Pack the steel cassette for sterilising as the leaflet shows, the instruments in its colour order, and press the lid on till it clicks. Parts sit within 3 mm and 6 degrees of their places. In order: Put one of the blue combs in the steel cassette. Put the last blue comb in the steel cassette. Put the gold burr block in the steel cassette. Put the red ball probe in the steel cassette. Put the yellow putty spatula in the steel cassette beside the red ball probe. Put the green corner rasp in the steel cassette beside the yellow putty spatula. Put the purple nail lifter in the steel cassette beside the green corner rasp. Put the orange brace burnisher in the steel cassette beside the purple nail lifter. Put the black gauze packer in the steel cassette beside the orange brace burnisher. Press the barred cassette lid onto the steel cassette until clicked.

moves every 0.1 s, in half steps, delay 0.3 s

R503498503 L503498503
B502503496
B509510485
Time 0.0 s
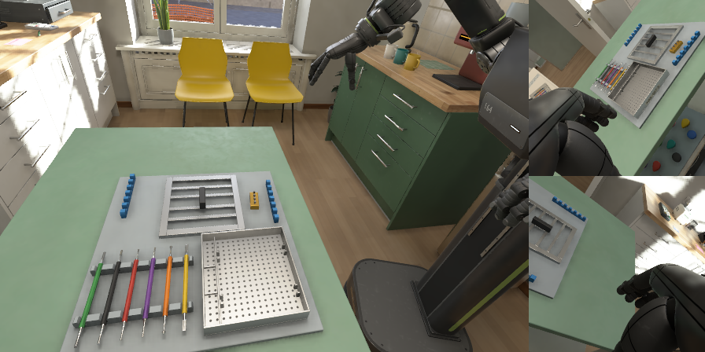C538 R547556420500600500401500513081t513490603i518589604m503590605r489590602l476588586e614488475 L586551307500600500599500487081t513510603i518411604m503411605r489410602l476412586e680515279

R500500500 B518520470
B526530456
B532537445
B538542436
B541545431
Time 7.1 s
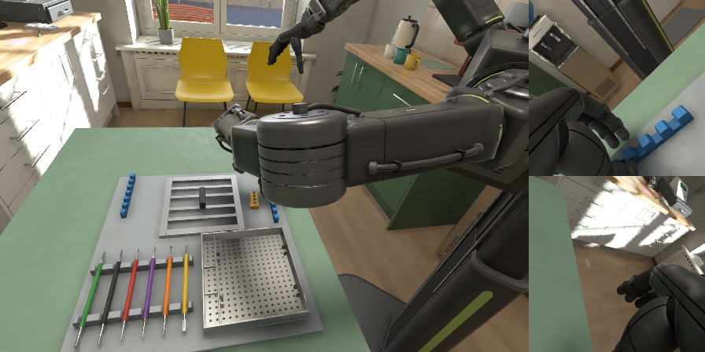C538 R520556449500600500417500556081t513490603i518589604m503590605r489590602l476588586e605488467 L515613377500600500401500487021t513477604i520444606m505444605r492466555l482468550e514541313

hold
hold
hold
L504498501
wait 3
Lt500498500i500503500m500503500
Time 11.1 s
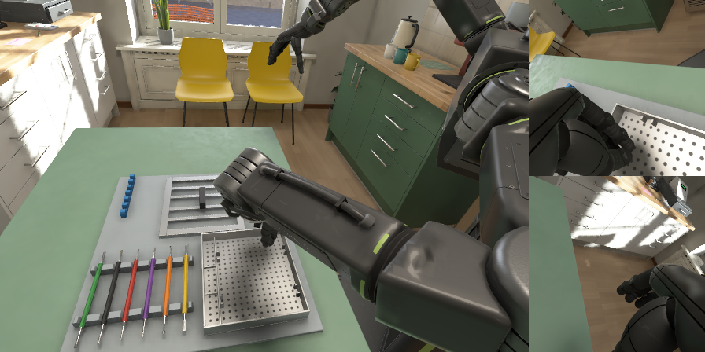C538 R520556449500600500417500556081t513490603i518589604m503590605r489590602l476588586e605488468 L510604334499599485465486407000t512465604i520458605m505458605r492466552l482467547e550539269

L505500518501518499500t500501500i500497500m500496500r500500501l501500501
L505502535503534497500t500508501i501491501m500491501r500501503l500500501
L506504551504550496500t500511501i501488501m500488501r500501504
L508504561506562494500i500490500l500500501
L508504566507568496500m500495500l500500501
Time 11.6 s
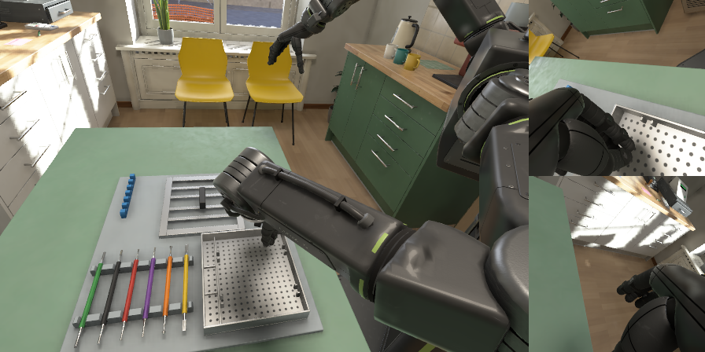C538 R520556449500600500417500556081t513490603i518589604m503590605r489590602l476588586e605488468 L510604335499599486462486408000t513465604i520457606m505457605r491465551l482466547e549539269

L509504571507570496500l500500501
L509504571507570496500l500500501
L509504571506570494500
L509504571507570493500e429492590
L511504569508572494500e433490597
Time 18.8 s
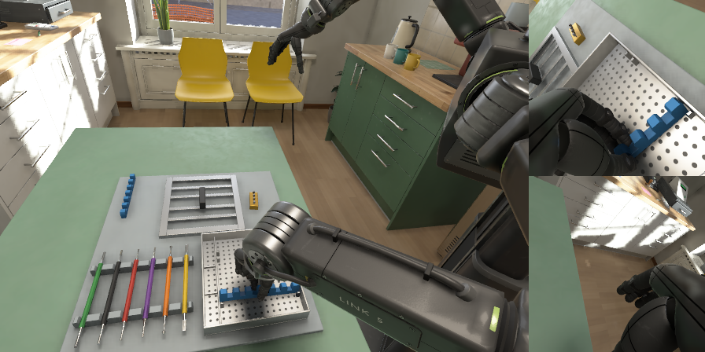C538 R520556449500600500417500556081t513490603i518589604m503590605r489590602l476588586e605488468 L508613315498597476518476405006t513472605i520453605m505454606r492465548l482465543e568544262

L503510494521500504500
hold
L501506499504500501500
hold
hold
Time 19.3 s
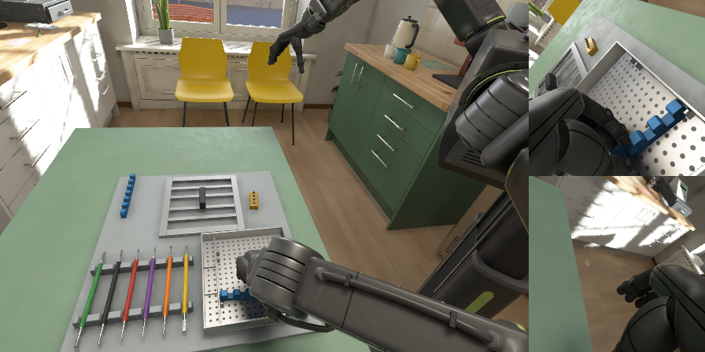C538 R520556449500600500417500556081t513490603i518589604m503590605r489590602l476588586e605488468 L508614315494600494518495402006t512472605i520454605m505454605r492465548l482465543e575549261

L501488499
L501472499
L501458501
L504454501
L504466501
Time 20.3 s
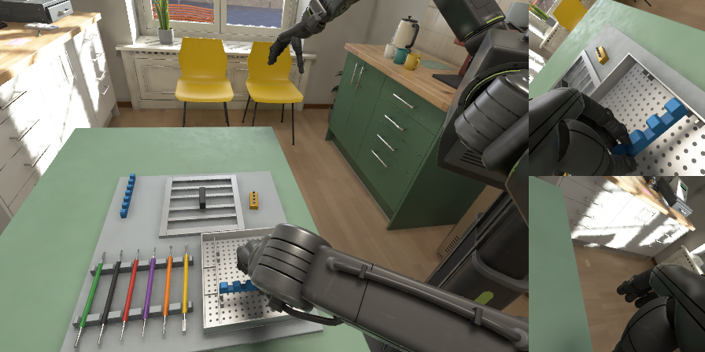C538 R520556449500600500417500556081t513490603i518589604m503590605r489590602l476588586e605488468 L508607314494600495518496402006t512472605i520454605m505454606r492465548l482465543e577548261

L501498501490498493500
L500500503477498486500
L499500504470498482500
L499500504467496482500
L500500503476498488500
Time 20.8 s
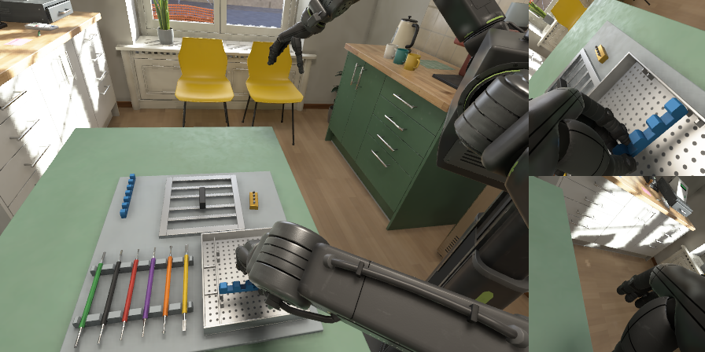C538 R520556449500600500417500556081t513490603i518589604m503590605r489590602l476588586e605488468 L508607314496600492519493402006t512472605i520454605m505454606r492465548l482465543e576547261

hold
hold
hold
hold
hold
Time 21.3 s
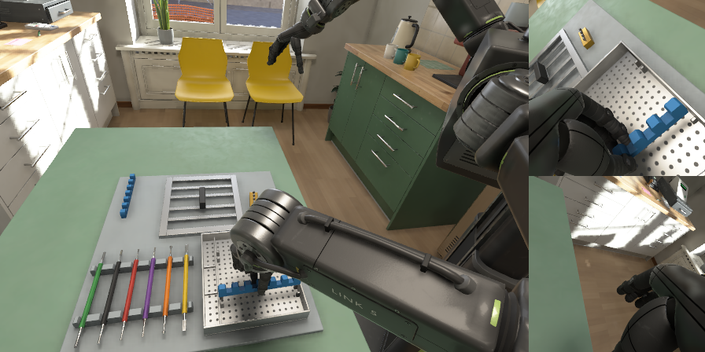C538 R520556449500600500417500556081t513490603i518589604m503590605r489590602l476588586e605488468 L507607314506597475519475405006t512472605i520454605m505454606r492465548l482465543e567542262

L503508500501500501500e503508500
L503516500504502501500
L506522500
L506520500
L506516500
L504514501
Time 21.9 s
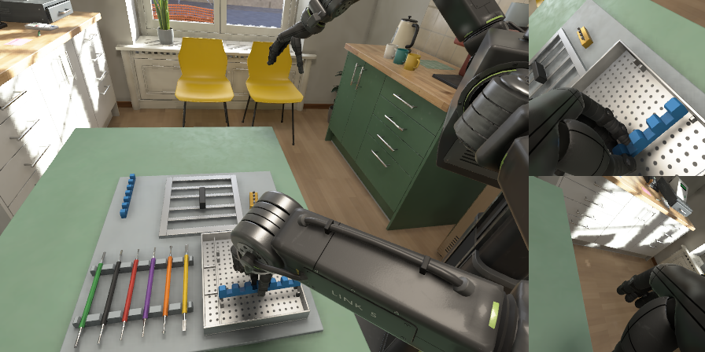C538 R520556449500600500417500556081t513490603i518589604m503590605r489590602l476588586e605488468 L507609314505597476518475405006t512472605i520454605m505454606r492465548l482465543e567543262

L504510504
L503506506501500501500
L503506503513500504500
L503506500526500505500
L504508496533500507500
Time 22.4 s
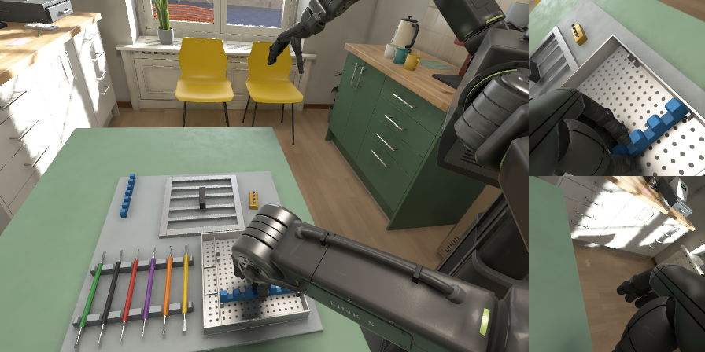C538 R520556449500600500417500556081t513490603i518589604m503590605r489590602l476588586e605488468 L508613314505597477518476404006t512472605i520454605m505454606r492465548l482465543e566543262

L504506493530500507500
L504506496520500505500
hold
L503500500504500501500
hold
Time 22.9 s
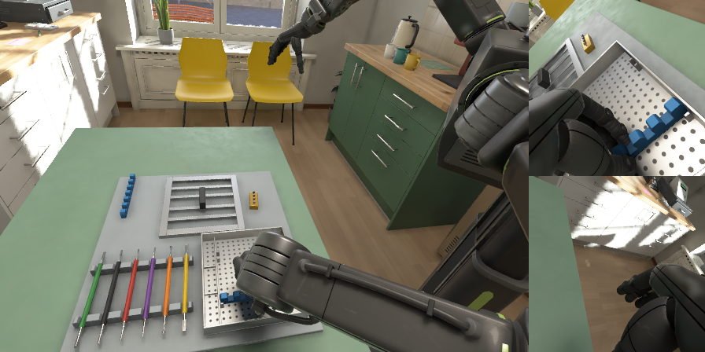C538 R520556449500600500417500556081t513490603i518589604m503590605r489590602l476588586e605488468 L508614314502600492518492402006t512472605i520454605m505454606r492465548l482465543e571546262

hold
hold
Lt501494499i499502500m500503499
Lt500501500i500501500m500501500
Li500499500m500499500
Lt500501500i500498500m500498500
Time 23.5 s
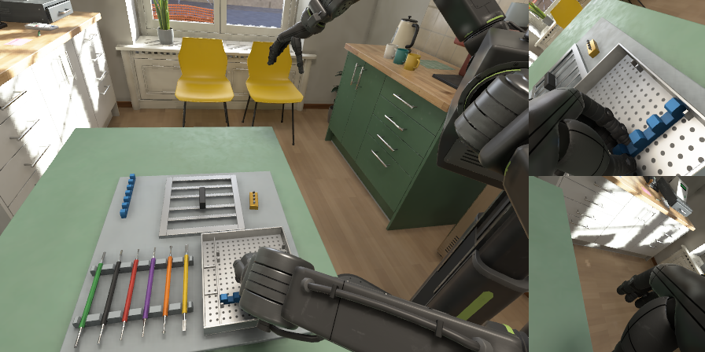C538 R520556449500600500417500556081t513490603i518589604m503590605r489590602l476588586e605488468 L508615314501600497518497402006t512472605i520454605m505454606r492465548l482465543e572547261

Lt500501500i500497500m500497500
Lt500503500i500497500m500496500
Lt500506499i500493500m500490500r500501502l500500501
Lm500490500r500502503l501502503
Lt500503499i500494500m500491500r500501505l500501504
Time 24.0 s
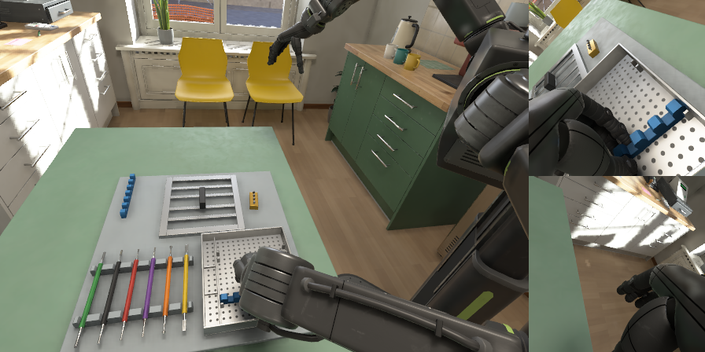C538 R520556449500600500417500556081t513490603i518589604m503590605r489590602l476588586e605488468 L508615314501600497518497402009t512474606i520452605m505453606r492465548l482465543e572547261

Lt500499499i500496500
L501486501i500497500m501497500r500500503l500500502
L501462501t500498500
L489448511500492500500i500501500m500502500r500500502l500500501e500500500
L466448529501480499500m500504500l500500501
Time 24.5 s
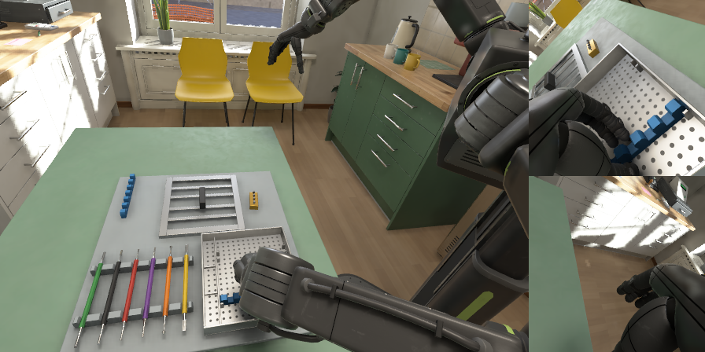C538 R520556449500600500417500556081t513490603i518589604m503590605r489590602l476588586e605488468 L508615314501600497518497402023t512479604i520445605m505442605r492466553l482467547e572547261

L440462548501464499500l500500501
L415478565504450499500l500500501
L398492576506442500500
L392498582506438500500
L391500584506436500500l501500501
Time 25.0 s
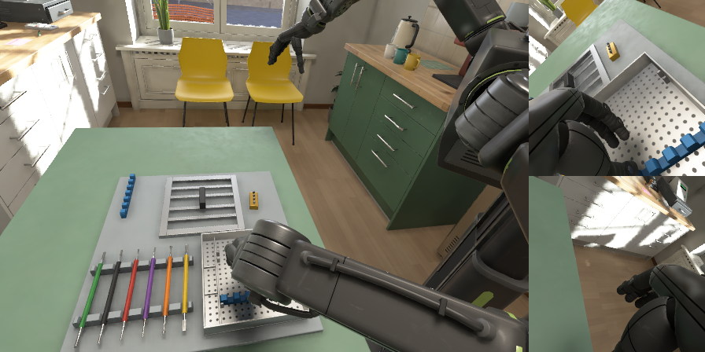C538 R520556449500600500417500556081t513490603i518589604m503590605r489590602l476588586e605488468 L503607318502600498528497404021t512477604i520445605m505444605r492466555l482467549e570546262

L392502585506436500500
L391500584507436501500
L391500584506436503500
L391500584506434503500
Re497504500 L391500584506434503500e398478605
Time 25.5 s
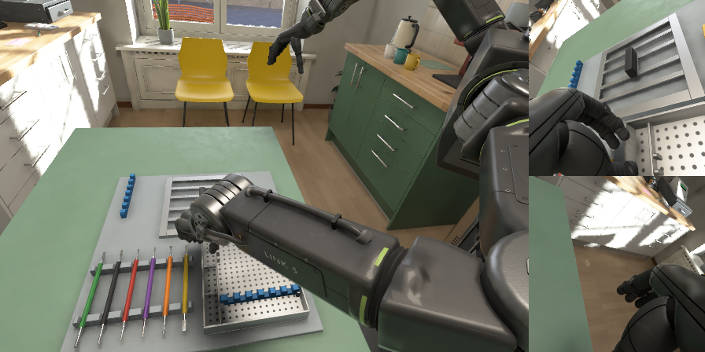C538 R520556449500600500417500556081t513490603i518589604m503590605r489590602l476588586e605488468 L483606333504600501563498422020t512477605i520445605m506445605r492466556l482467550e547540270

L389500585506434503500
L389498585504436501500
L391500584504436501500
L391500584504436501500
L399500578503440503500e444512655
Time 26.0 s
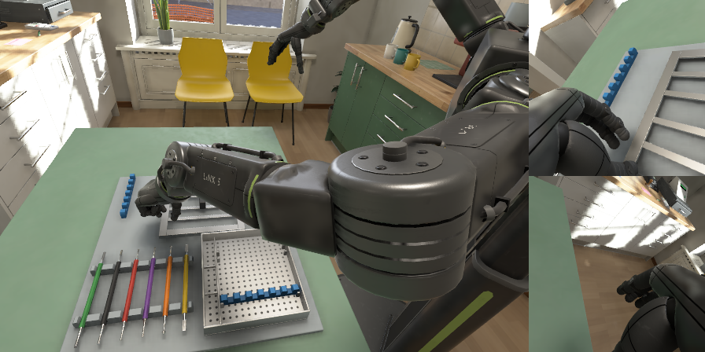C538 R520556449500600500417500556081t513490603i518589604m503590605r489590602l476588586e605488468 L457607352503600508593500464020t512477604i520445605m506445605r492466556l482467550e526535290

L413500569503446503500
L439498552503460503500
L466498529
L487498510500490503500
hold
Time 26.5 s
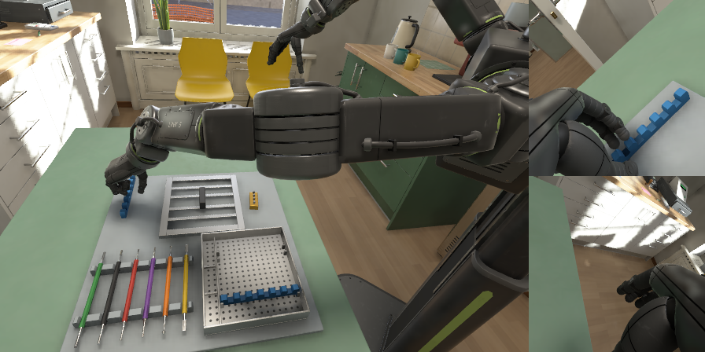C538 R520556449500600500417500556081t513490603i518589604m503590605r489590602l476588586e605488468 L434607369500599512600499507020t512477604i520445605m506445605r492466556l482467550e512536319

hold
hold
L506514503499496501500i500499500m500499500
L507530504499494501500
L507540504
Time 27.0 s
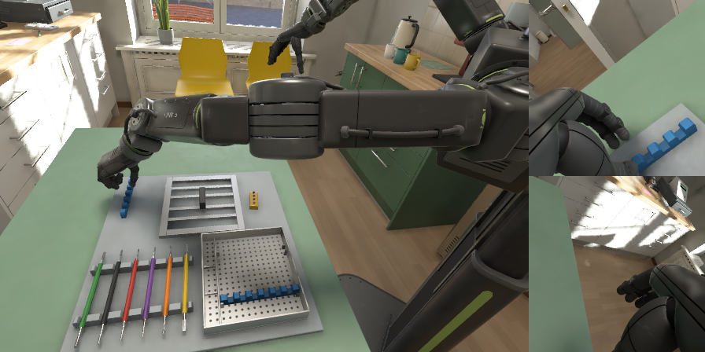C538 R520556449500600500417500556081t513490603i518589604m503590605r489590602l476588586e605487468 L429607373498599512599500517020t512477604i520445605m506445605r492466556l482467550e511538327

L506540503
L503528500
hold
hold
hold
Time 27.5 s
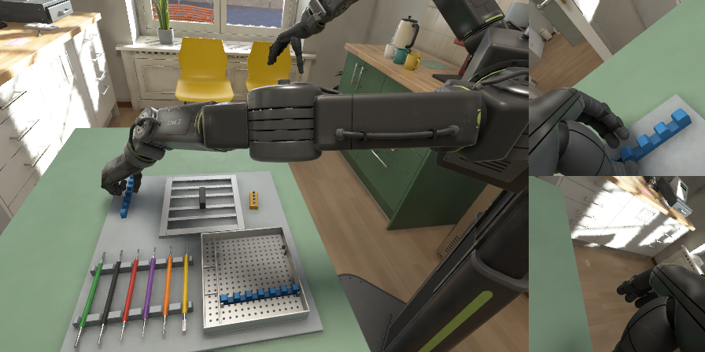C538 R520556449500600500417500556081t513490603i518589604m503590605r489590602l476588586e605488468 L429614373498599512598500519021t512477605i520444605m506444605r492466556l482467550e511541330

hold
hold
hold
L506496500
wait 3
Lt500497500i500503500m500503500
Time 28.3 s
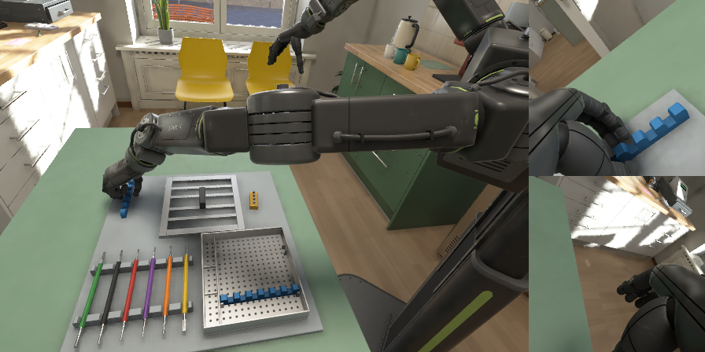C538 R520556449500600500417500556081t513490603i518589604m503590605r489590602l476588586e605487468 L429616373497599512598500519021t512477605i520444605m506444605r492466556l482467550e511543331

Lt500495500i500505500m500505500
Lm500505500
Lt500495500i500505500m500505500
Lt500495500i500505500m500505500
Li500505500m500505500
Lt501500500i500506500m500501500
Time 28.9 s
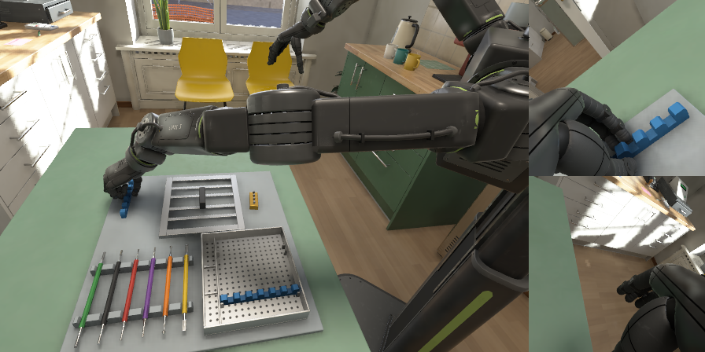C538 R520556449500600500417500556081t513490603i518589604m503590605r489590602l476588586e605488468 L430615373497599512598500520013t512473605i520448605m506448605r492466556l482467550e511543330

Lt501495498i499502499m500502498
Lt501491497i499503498m499504498r500500497l500500498
Li499502498m499503498
L504494501t501491498i499504499m499504499
L504474499i499504499r500500498l500500498
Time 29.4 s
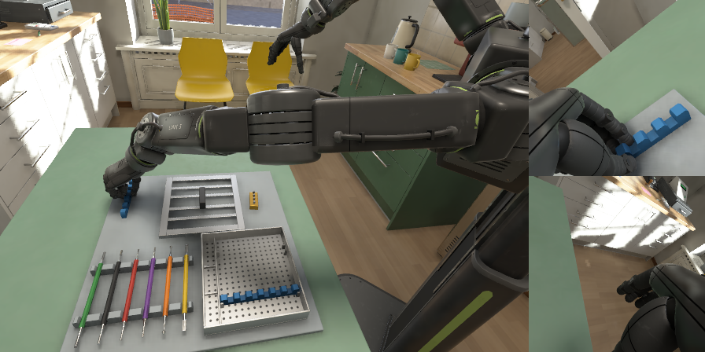C538 R520556449500600500417500556081t513490603i518589604m503590605r489590602l476588586e605487468 L430615373497599512598500520008t513472605i521452606m506451606r492466556l482467550e511542330

L507452498r500500498
L518436493499508499500i499505498r500500498l500500498
L535434484497518497500e506456442
Re499504499 L562452471497536494500t500492497r500500498l500499498e516460412
L587474456496552493500e527470392
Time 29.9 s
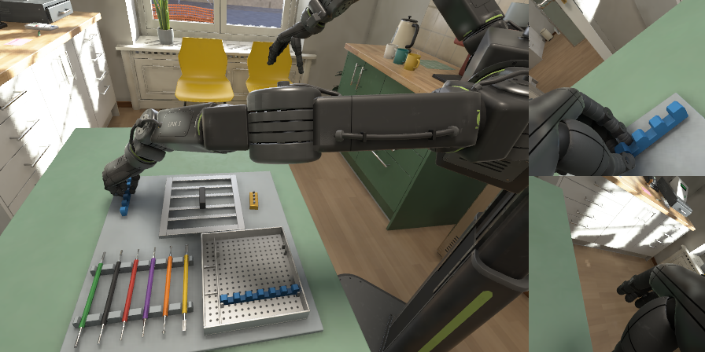C538 R520556449500600500417500556081t513490603i518589604m503590605r489590602l476588586e605487468 L430613373497599512598500520006t513470605i520451606m505451606r492466552l482467547e511541329

L604490448496562490500
L611496446496568490500
L614498446496568490500r500499499l500500499
L614498446496570490500
L614498446496570490500
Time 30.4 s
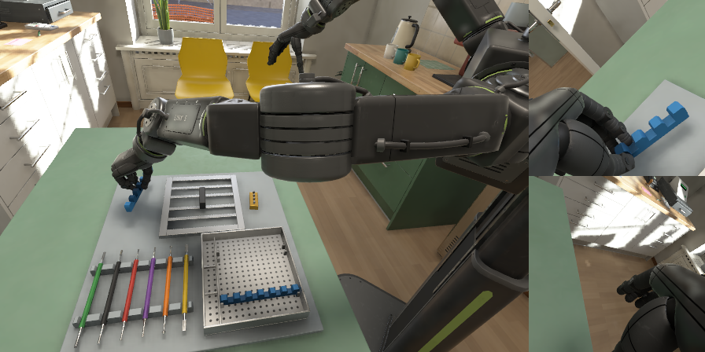C538 R520556449500600500417500556081t513490603i518589604m503590605r489590602l476588586e605488467 L442604367503600509600498493006t512470604i520452605m505451606r492466550l482466545e515533310

L612498447496570490500
L612498447494568489500
L614500446494568489500
L614500446494568489500
L614498446496570490500
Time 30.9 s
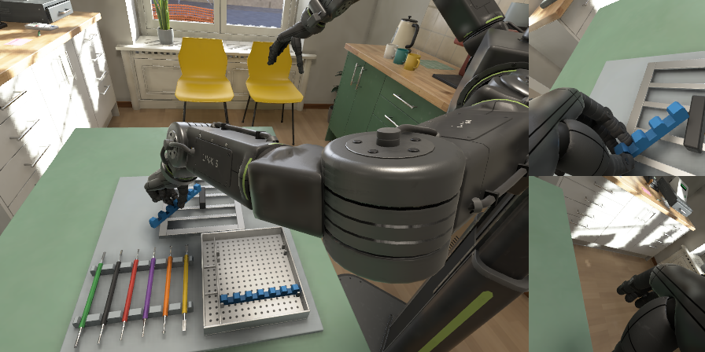C538 R520556449500600500417500556081t513490603i518589604m503590605r489590602l476588586e605488467 L466603355511599501584491447006t512470604i520452605m505451606r492465549l482466544e527535287

L612498447494570489500
L610500448494568489500
L596508456496558490500e548514471
L576516465497546492500e534514480
L549516478498528493500e517510491
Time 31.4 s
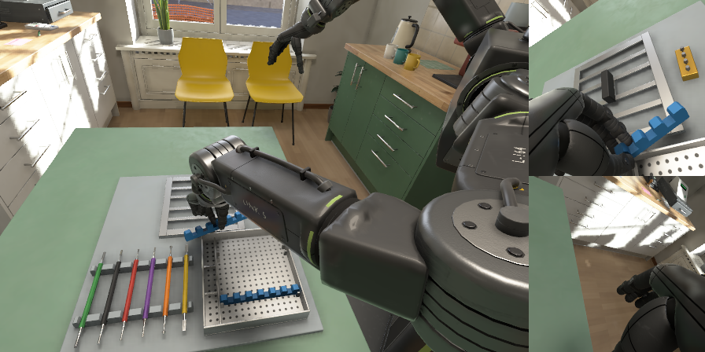C538 R520556449500600500417500556081t513490603i518589604m503590605r489590602l476588586e605488467 L487604344515598491552484416006t512470604i520452605m505451606r492465549l482466544e541538274

L527510490499514496500e506504497
Le500500500
hold
hold
hold
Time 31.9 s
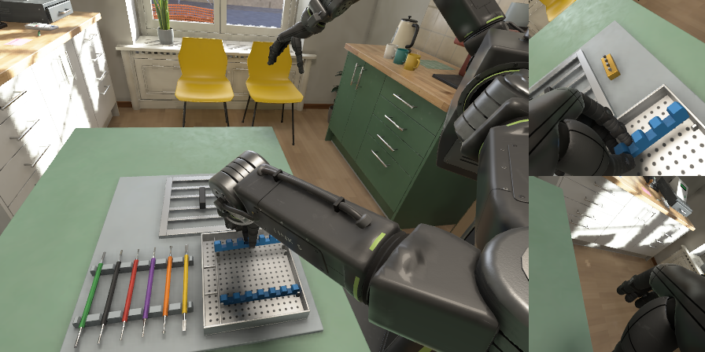C538 R520556449500600500417500556081t513490603i518589604m503590605r489590602l476588586e605488467 L503606336515597483519480404006t512470604i520452605m505451606r492465549l482466544e549541269

hold
L501500499
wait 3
L504508501501502504500
L506516503504504507500
L506520503
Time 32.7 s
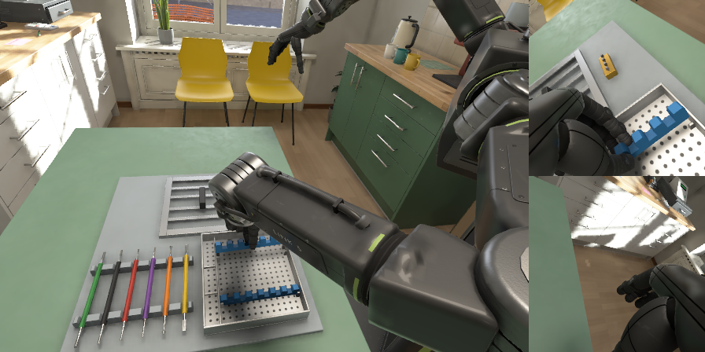C538 R520556449500600500417500556081t513490603i518589604m503590605r489590602l476588586e605488467 L503606335516597482519480404006t512470604i520452605m505451606r492465549l482466544e549541269

L507518501
L507516501
L506514503501500501500
L504510504
L503508506503500503500
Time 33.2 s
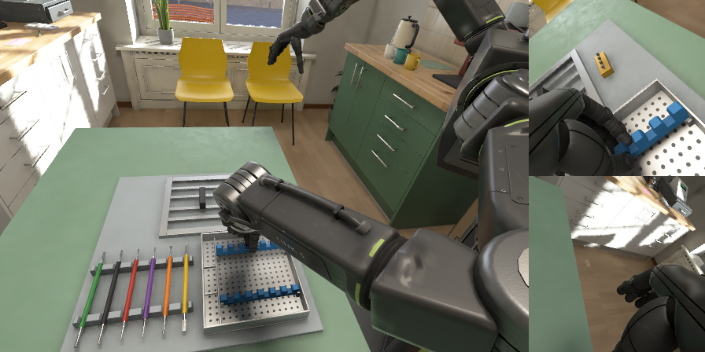C538 R520556449500600500417500556081t513490603i518589604m503590605r489590602l476588586e605488467 L504610336513598484518482403006t512470604i520452605m505451606r492465549l482466544e549541269

L503506503514500503500
L503508497526500505500
L504510493533500507500
L503512491530500507500
L503508494520500505500
